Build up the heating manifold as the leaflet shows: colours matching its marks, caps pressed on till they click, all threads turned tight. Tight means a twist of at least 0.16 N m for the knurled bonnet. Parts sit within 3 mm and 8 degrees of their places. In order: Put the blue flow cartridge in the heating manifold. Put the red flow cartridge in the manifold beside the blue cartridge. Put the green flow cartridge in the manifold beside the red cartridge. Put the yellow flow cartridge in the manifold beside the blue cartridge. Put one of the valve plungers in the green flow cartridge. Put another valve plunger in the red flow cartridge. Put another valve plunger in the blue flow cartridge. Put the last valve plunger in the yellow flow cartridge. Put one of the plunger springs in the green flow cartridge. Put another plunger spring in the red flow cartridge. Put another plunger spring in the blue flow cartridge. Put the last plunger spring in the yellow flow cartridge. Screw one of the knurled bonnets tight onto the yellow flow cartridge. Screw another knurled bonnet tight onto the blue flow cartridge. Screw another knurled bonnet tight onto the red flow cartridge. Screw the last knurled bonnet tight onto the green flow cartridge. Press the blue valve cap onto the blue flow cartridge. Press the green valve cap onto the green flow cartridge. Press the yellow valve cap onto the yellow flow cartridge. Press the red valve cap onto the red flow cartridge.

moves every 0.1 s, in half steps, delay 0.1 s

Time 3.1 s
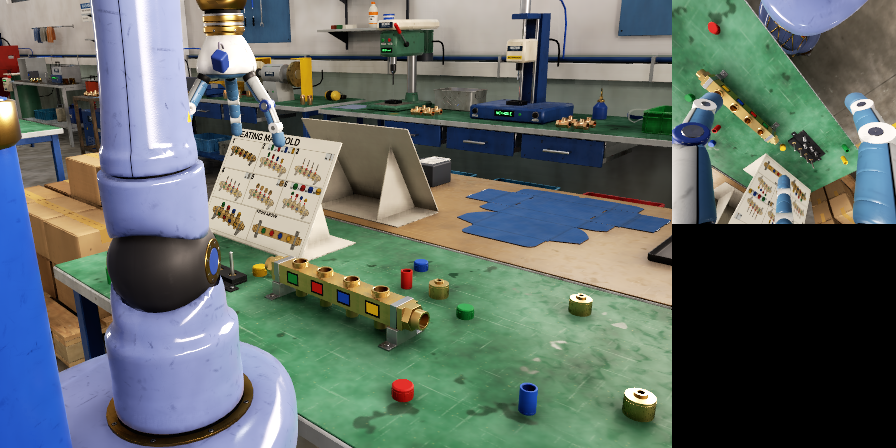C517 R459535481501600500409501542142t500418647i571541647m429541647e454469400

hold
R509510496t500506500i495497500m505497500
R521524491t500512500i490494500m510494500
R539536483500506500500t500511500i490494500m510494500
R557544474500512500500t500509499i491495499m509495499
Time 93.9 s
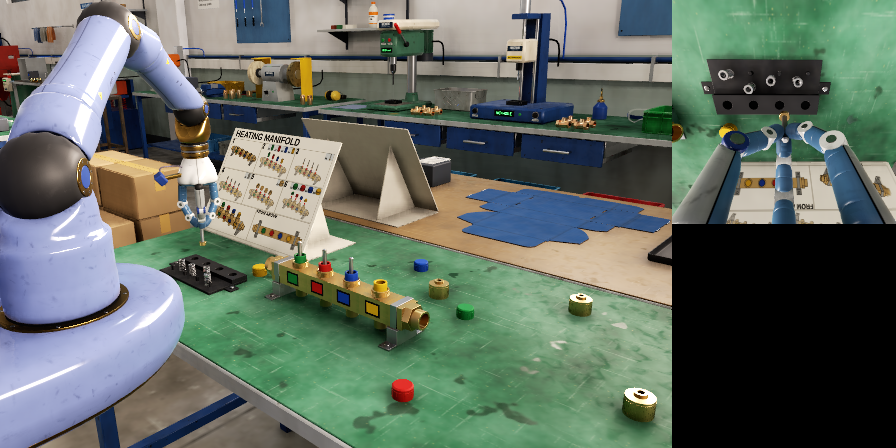C517 R423595571500600501472499596003t500492646i509505646m492504646e408496502

R574480422
R574480422
R574482422
R574482422e525464461
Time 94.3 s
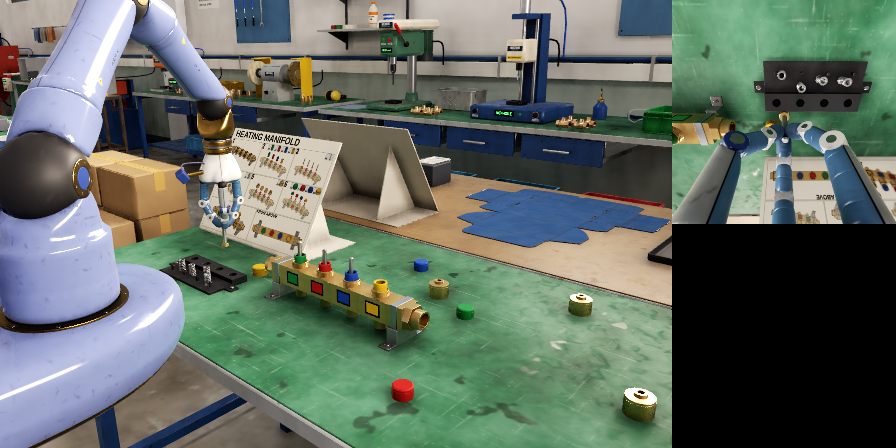C517 R440591554500600501472499596003t500492646i509505646m492504646e416483493

R575482425
R574480422
R574480422
R574482422
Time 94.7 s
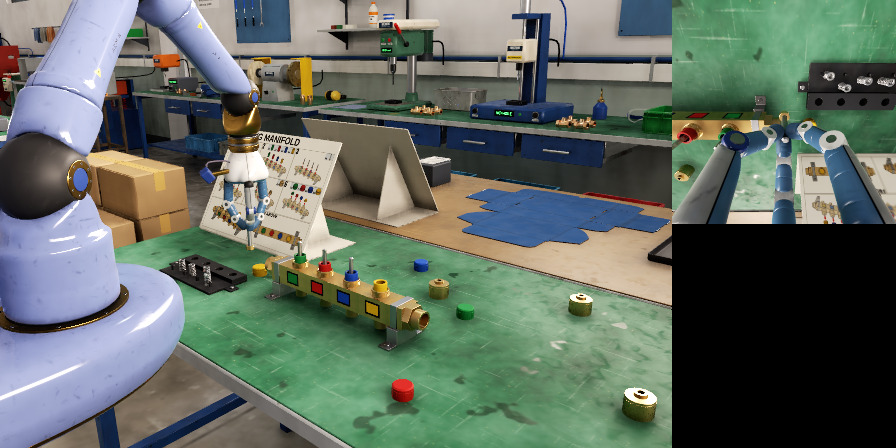C517 R456587537500600501472499596003t500492646i509505646m492504646e422475483

R573482424
R575482425
R576482423
R576482423
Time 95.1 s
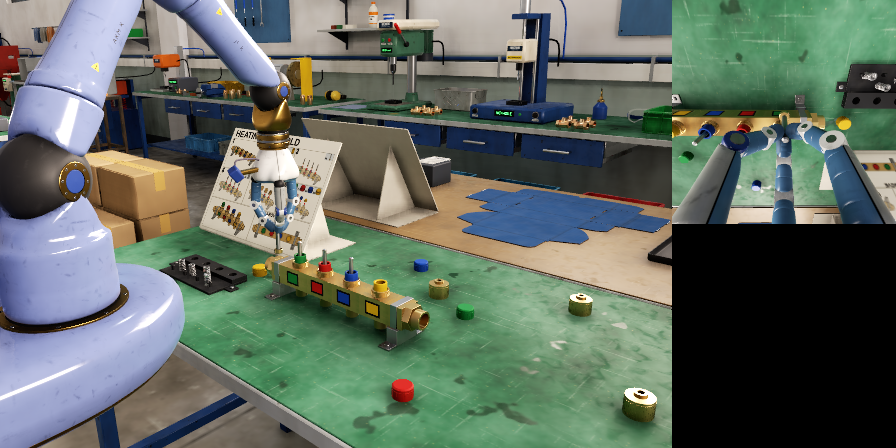C517 R472584520500600500472500596003t500492646i509505646m492504646e429470474

R579480429
R585482435e529500480
R591482442e534506487
R593482450i487492492m514494492e541512491
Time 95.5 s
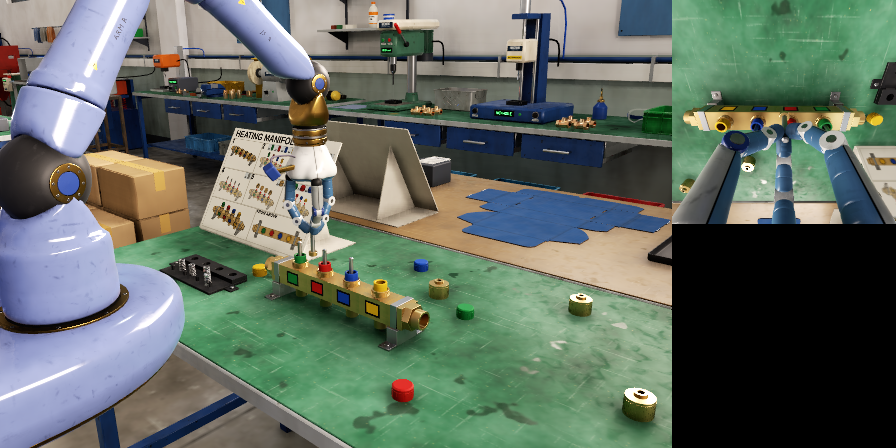C517 R490580505500600500472500596003t500492646i509505646m492504646e436468467

R597482455e545516493
R595488459e549522495
R581506464e547526498
R561526472e542528502
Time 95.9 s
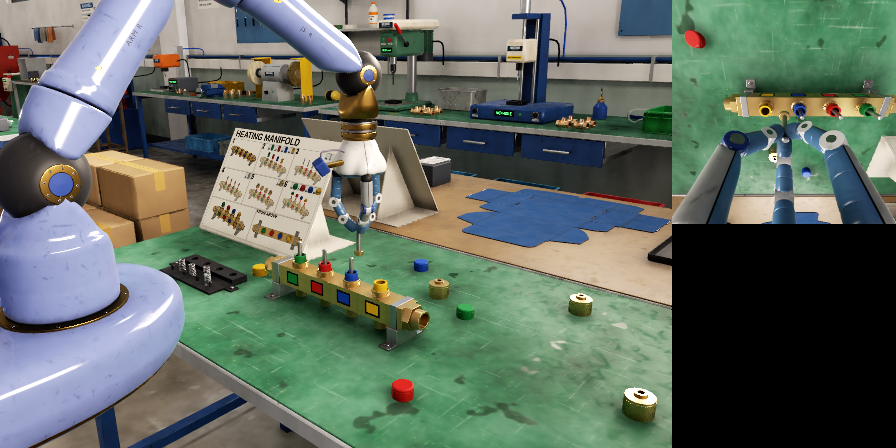C517 R510577496500600500472500596003t500492646i509505646m493505646e446472466

R534534484e529524505
R515532494501500498500e517516507
R505520498
R500510500
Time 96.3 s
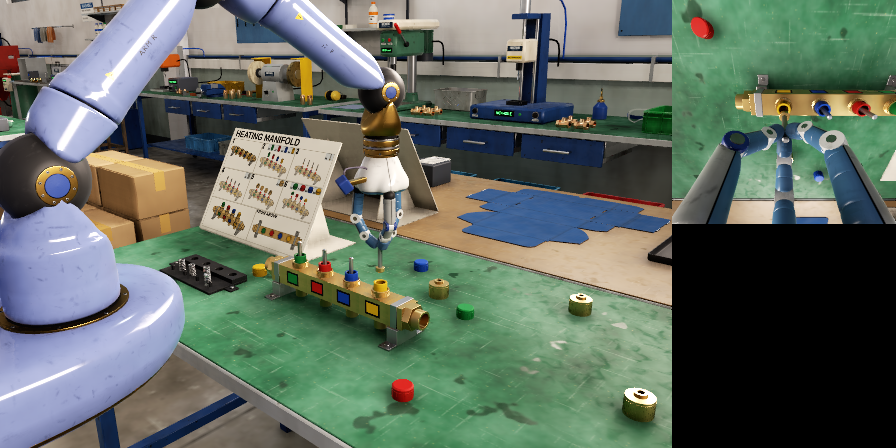C517 R517583492500600500472500596003t500492646i509505646m493505646e453477467

hold
hold
R500500500
hold
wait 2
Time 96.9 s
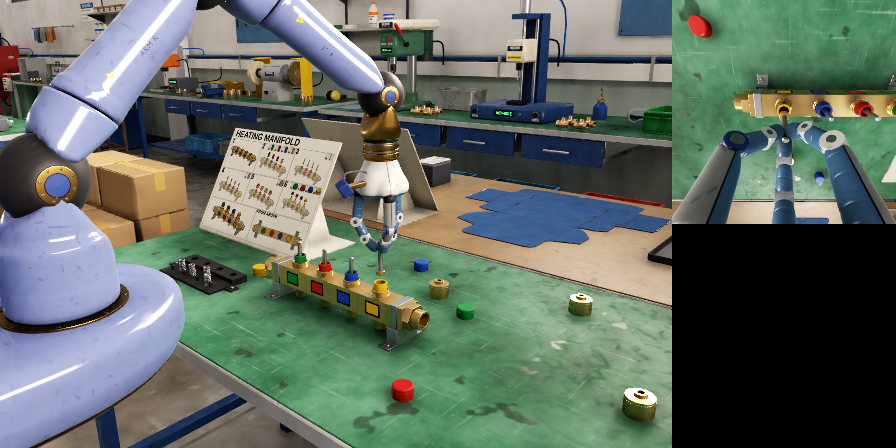C517 R517584493500600500472500596003t500492646i509505646m493505646e454478467

R499502497
R499504497
R499508497
R500510500
R500510500
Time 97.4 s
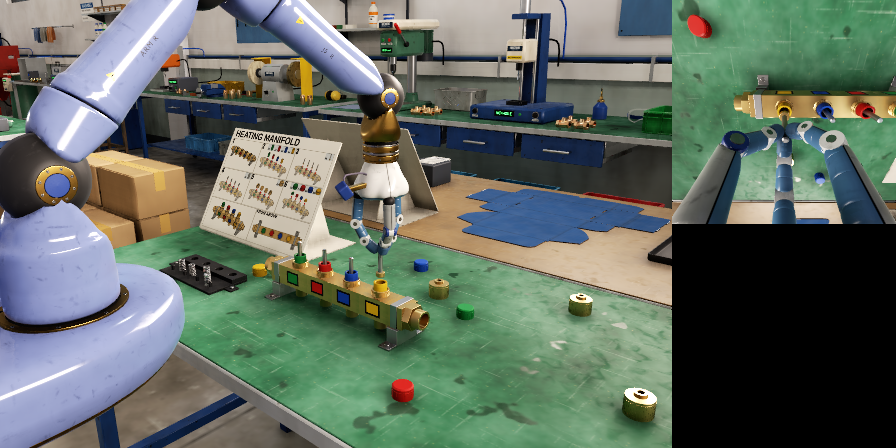C517 R517585492500600500472500596003t500492646i509505646m493505646e454478467

R500510500
R498510499
R500510500
R500508500
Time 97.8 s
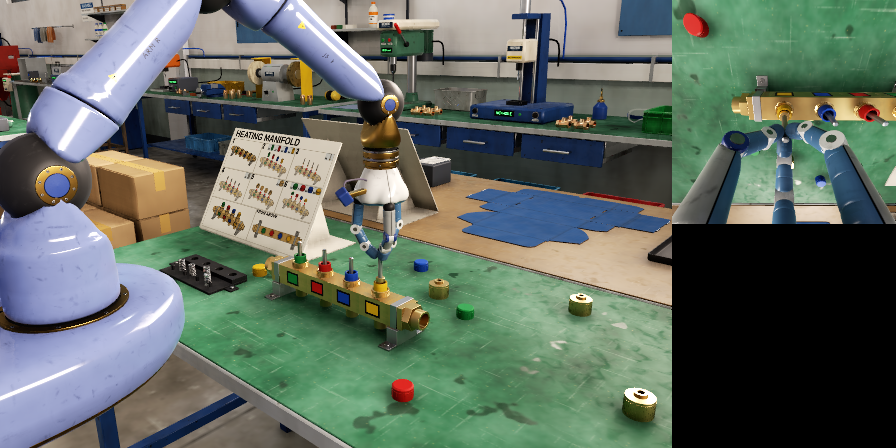C517 R517588492500600500472500596003t500492646i509505646m493505646e455479467

R500508500
R500510500t500509495i486493491m513494492
R500510500
R500510500
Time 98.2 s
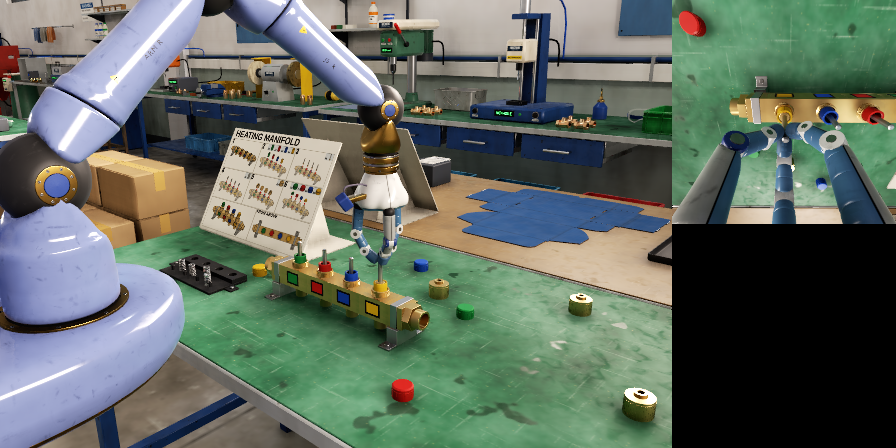C517 R517590492500600500472500596003t500492646i509505646m493505646e456480468

R500510500
R500510500
R500510500
R498510499
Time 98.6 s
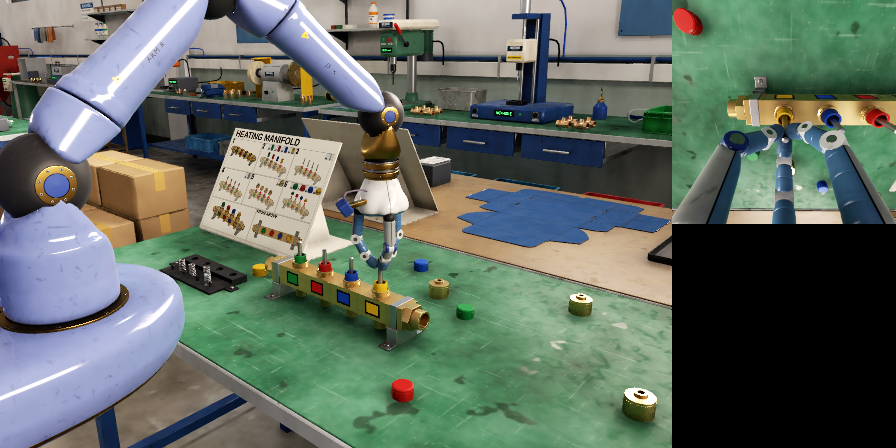C517 R517592492500600500472500596003t500492646i509505646m493505646e456481468

R500508500
R501508498
R501510498
R500510500
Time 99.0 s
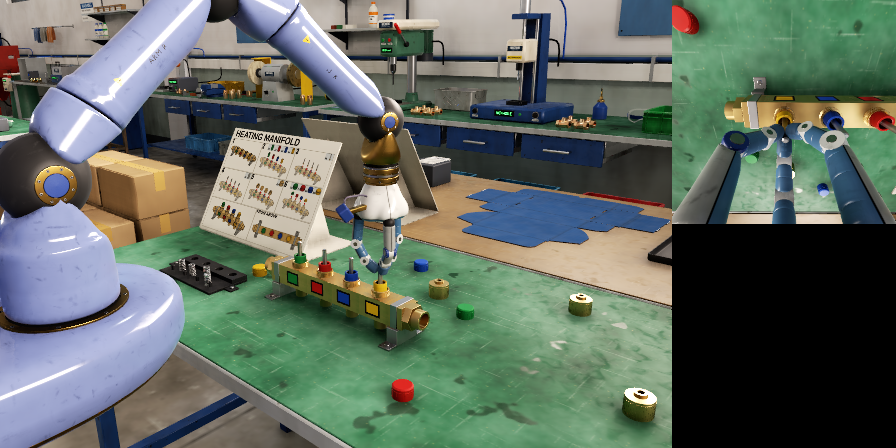C517 R517594492500600500472500596003t500492646i509505646m493505646e457482469

R500510500
R500508500
hold
R500500500
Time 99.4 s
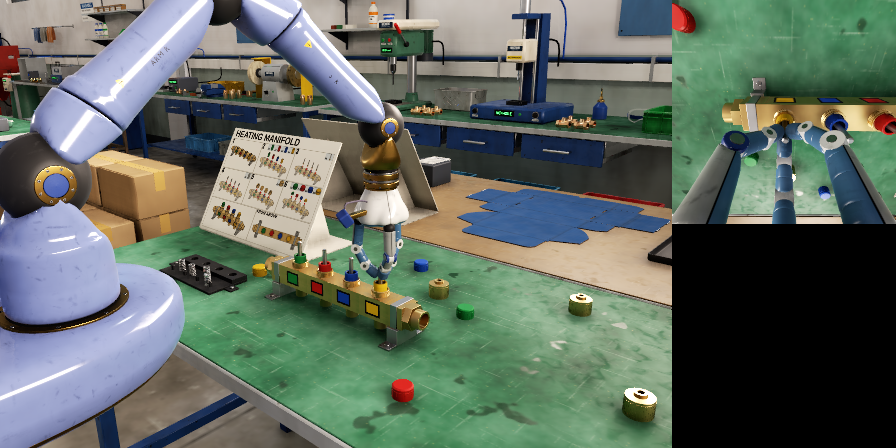C517 R517596492500600500472500596002t500492646i509505646m493505646e458483469

hold
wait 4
R500498500t500506497i491495495m508496496
Rt500501499i498499499m502499499
R500496500t500499500i501500500m499500500
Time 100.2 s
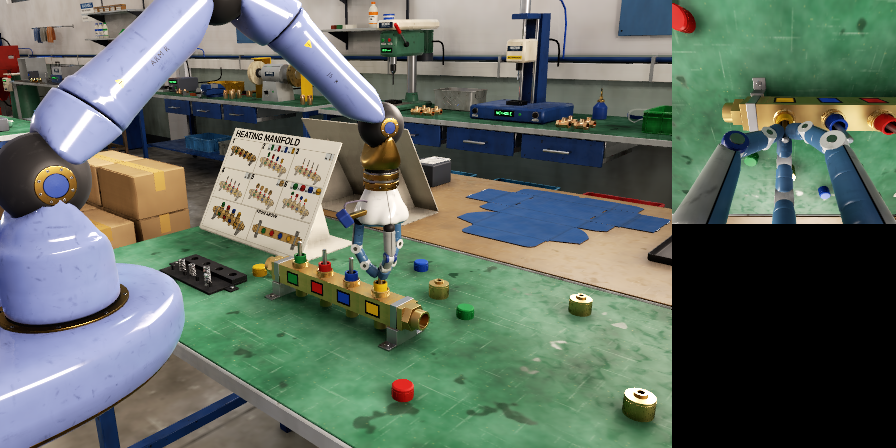C517 R517596492500600500472500596003t500492646i509506646m492505646e458483469

R500494500t500499500i501501500m499501500
R500486500t500498500i501501500m499501500
R498474499i502501499m498501499
R492458502t500493500i506503500m494503500
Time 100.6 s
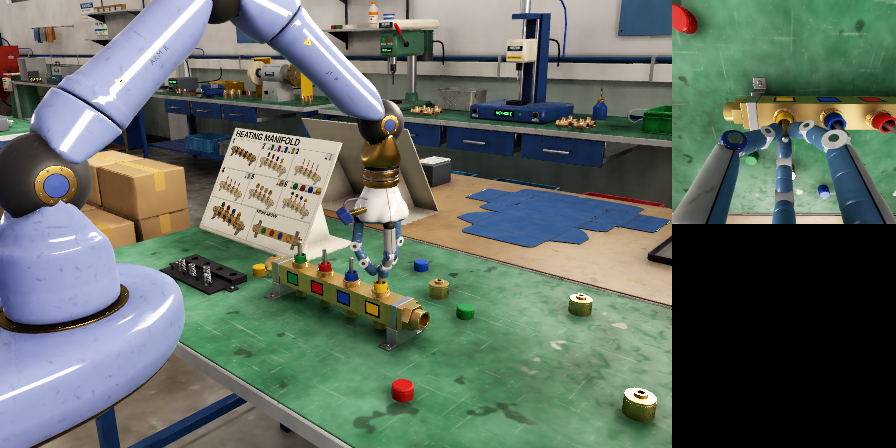C517 R517595492500600500472500596007t500490646i511507646m491506647e457482469

R483446507t500490500i508504500m491505500
R454456518t500491500i506503500
R423476529i503502500
R406498535
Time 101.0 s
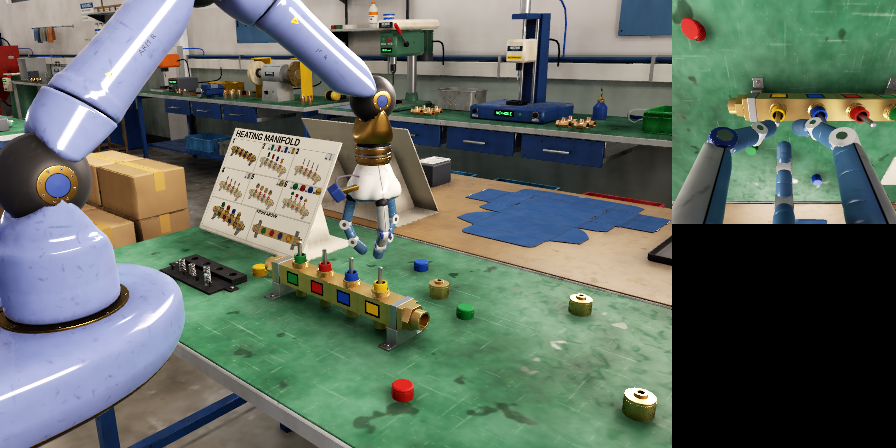C517 R512585494501600500472500596024t500480646i518510646m483510646e451476467

R400514537
R399522539
R399524539
R399522539
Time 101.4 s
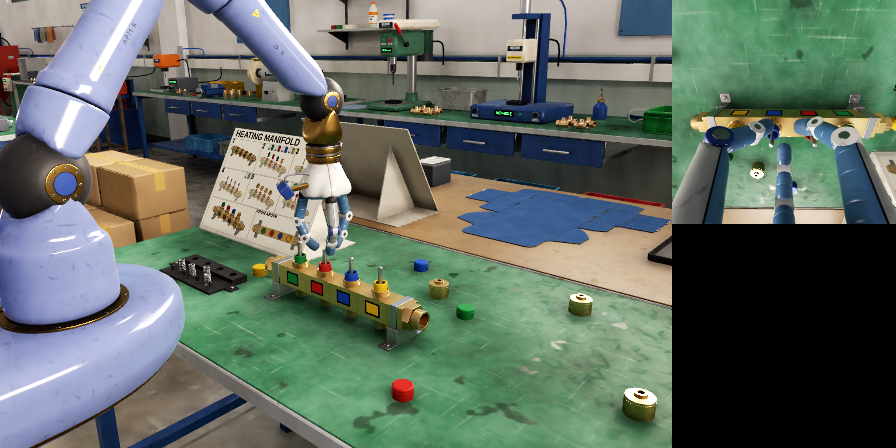C517 R491587502501600500472500596027t500478646i519511646m481511646e440471468

R400522541
R403524549e457502529
R408524557e458510536
R413524564
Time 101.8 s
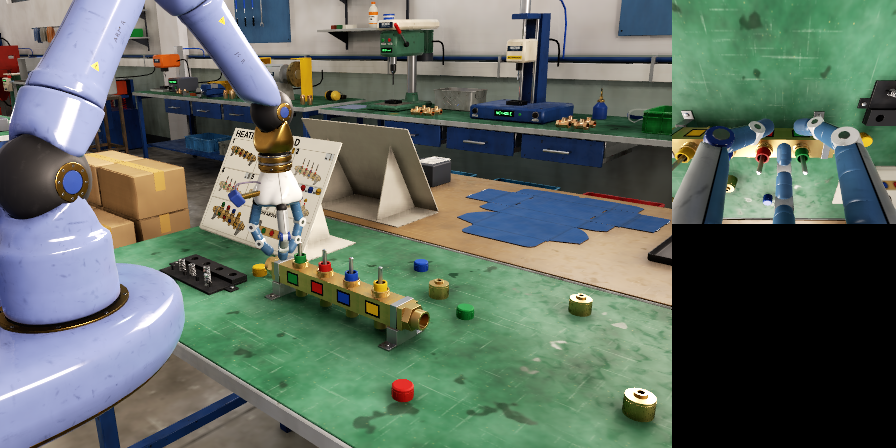C517 R469592512501600500472500596027t500478646i519511646m481511646e431470473

R419522570
R420522572
R420524572
R421524571
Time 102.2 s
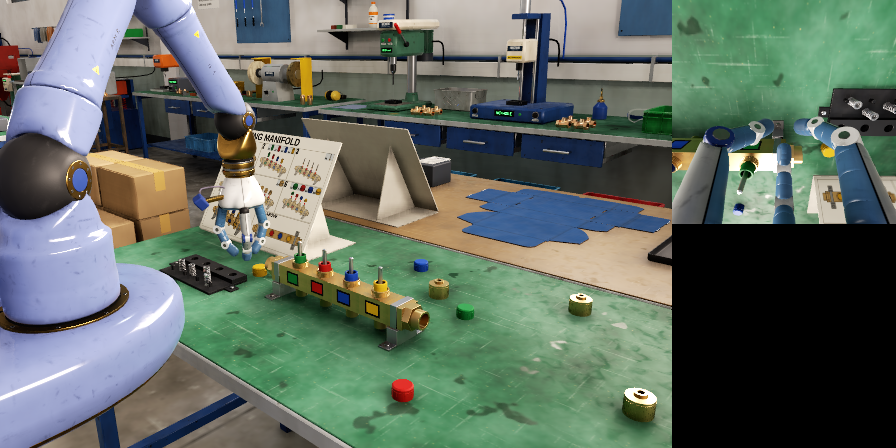C517 R451597527500600500472500596027t500478646i519511646m481511646e422474482

R423524570
R433528561
R445530550
R467530532
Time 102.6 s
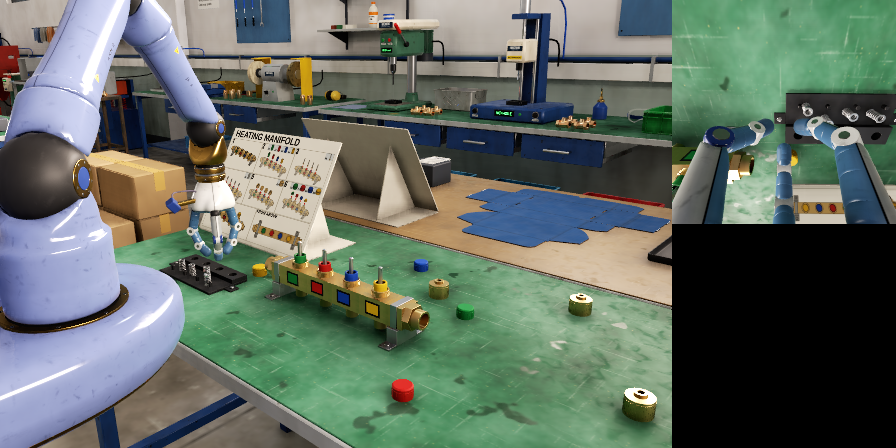C517 R434603541500600499472501596027t500478646i519511646m481511646e414481491

R482528516
R494520506
R499510502
R500504500
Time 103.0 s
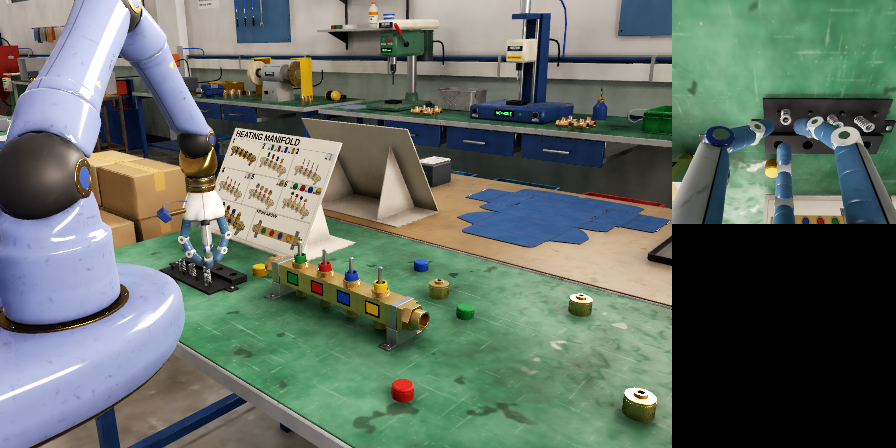C517 R429609546500600500472500596027t500478646i519511646m481511646e412486495

hold
R501500498
hold
hold
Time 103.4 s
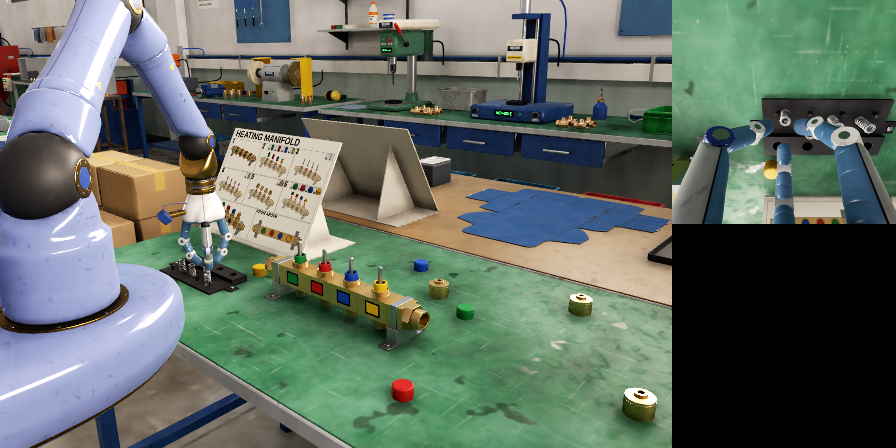C517 R429610546500600500472500596027t500478646i519511646m481511646e412486495

hold
R498514499t500504500i497498500m504497500
R496528498e492518514
R496534500t500504500m504497500
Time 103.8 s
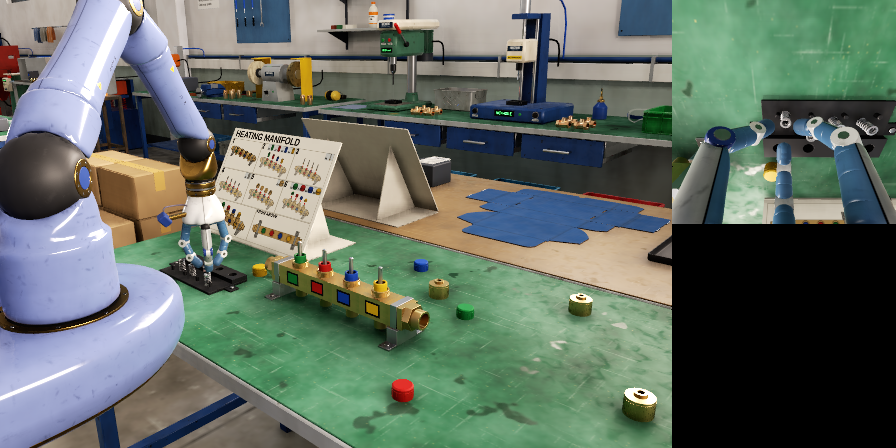C517 R429612546500600500472500596024t500480646i518510646m483510647e412487496

R496530500t500504500i497498500m504498500
R498522499t500504500i497498500m504498500
R501510498t500504501i497498501m505498500
Rt500504501i497498501m505498500
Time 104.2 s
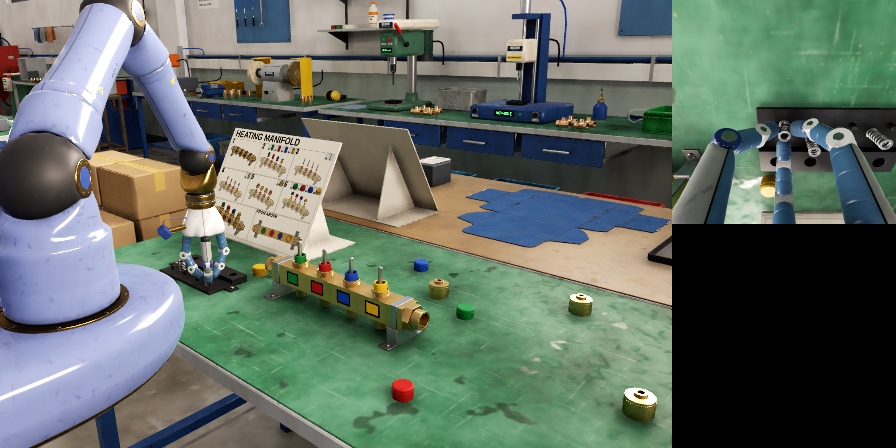C517 R428617546500600500472500596014t500485646i514508646m488507647e412491499

Rt500501500i499500500m501499500
Rt500504497i494497496m506496496
Rt500508495i489494493m511493493
Rt500511494i486492491m514492491
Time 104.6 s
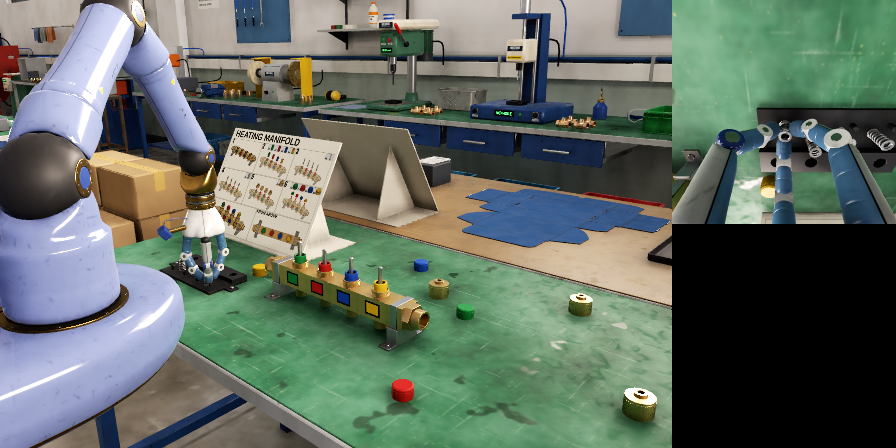C517 R429618546500600500472500596011t500487646i514508646m489506647e412491499

Rt500510495i487492492m513493492
R500488500m513494493
R500474500
R509458496
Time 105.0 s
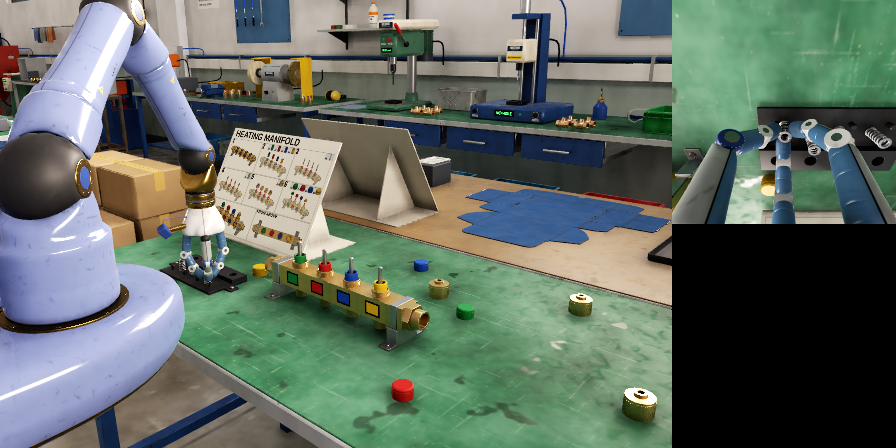C517 R429616546500600500472500596010t500488646i513507646m490505646e412490498

R523444492
R544434485
R564434478
R581438473
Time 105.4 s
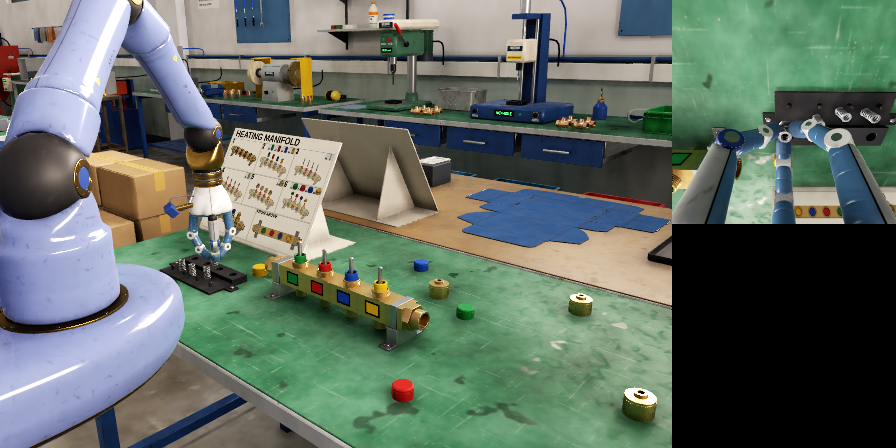C517 R435604544500600501472499596010t500488646i513507646m490505646e414483493

R590444469
R594446469
R595448467
R593448467
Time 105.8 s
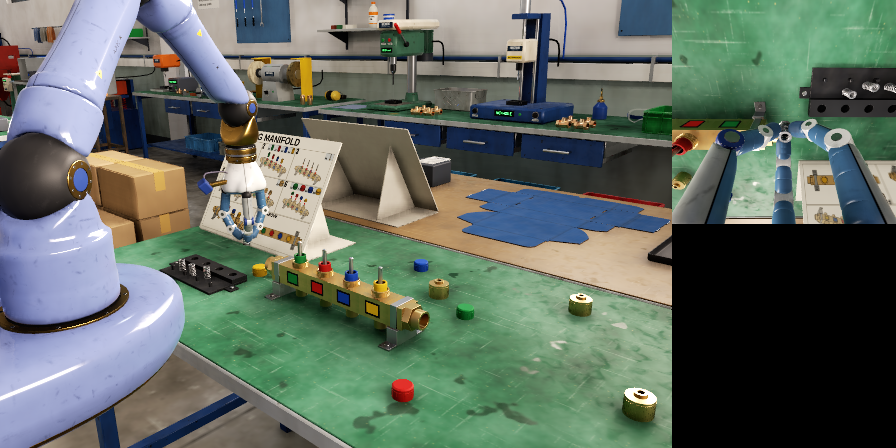C517 R455591537500600501472499596010t500488646i513507646m490505646e422476484

R592450468
R583464472m513495493e528498486
R572482476e525504495
R545506484
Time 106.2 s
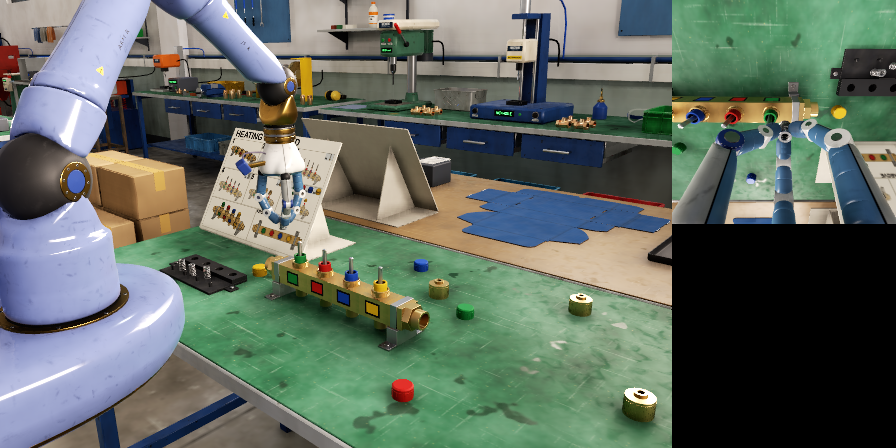C517 R474582530500600500472500596010t500488646i513507646m490505646e430474479

R523520492
R508520498
R503512499
hold
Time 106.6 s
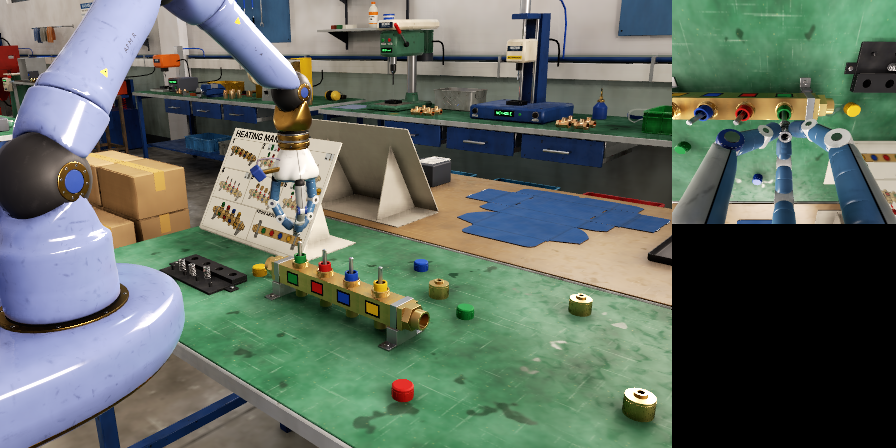C517 R479585528500600500472500596010t500488646i513507646m490506646e434476480

hold
hold
R502502501
R505504503498500499500
R506506506
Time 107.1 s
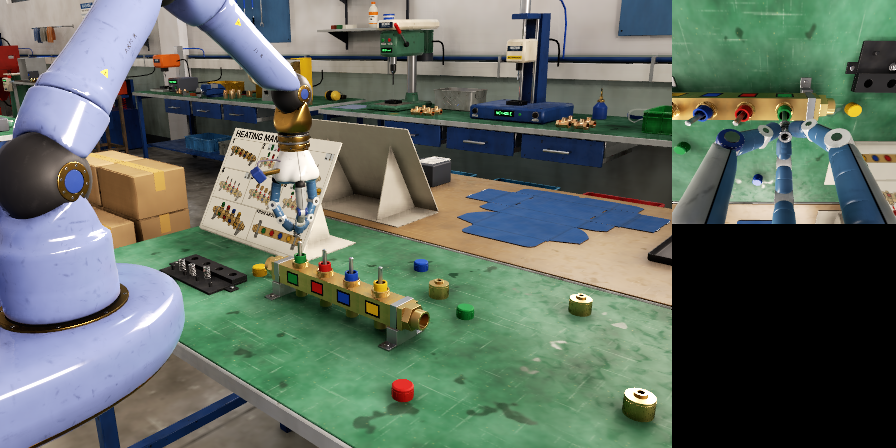C517 R479586529500600500472500596010t500488646i513507646m490506646e434476480

R504508505
R502510501
R501510498
R500510500
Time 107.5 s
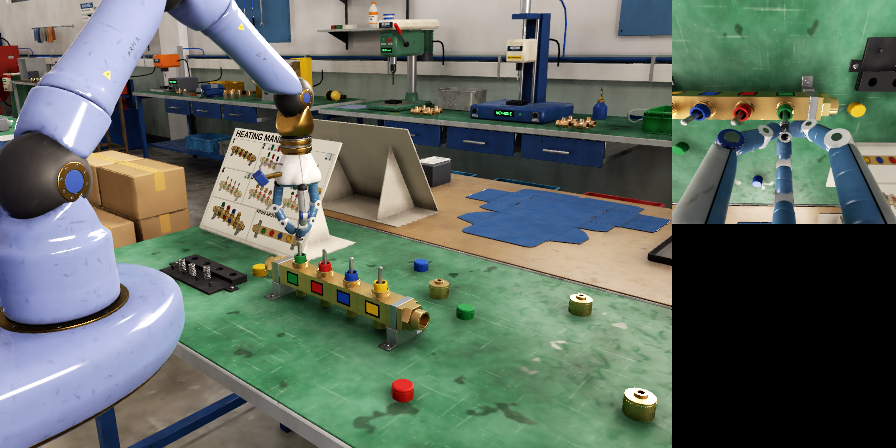C517 R480588529500600499472501596010t500488646i513507646m490506646e435478482

R500510500
R500510500
R500510500
R500510500
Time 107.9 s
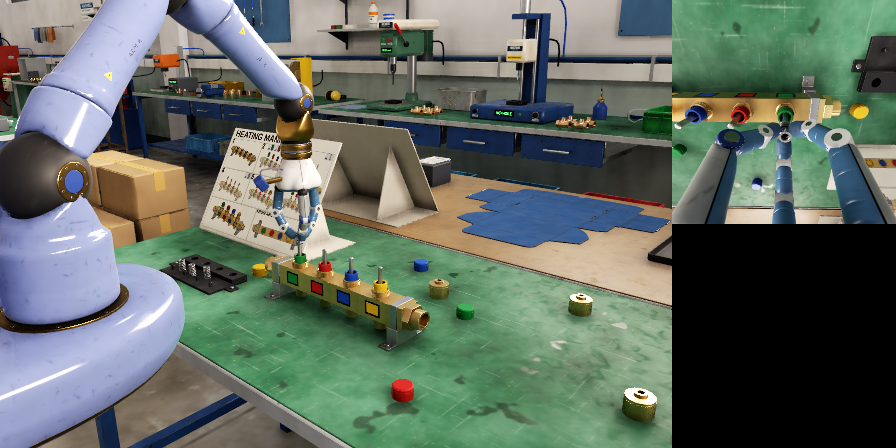C517 R480590529501600499472501596010t500488646i513507646m490506646e435479483

R500510500
R500510500t501509495m512496493
R500510500
R500510500
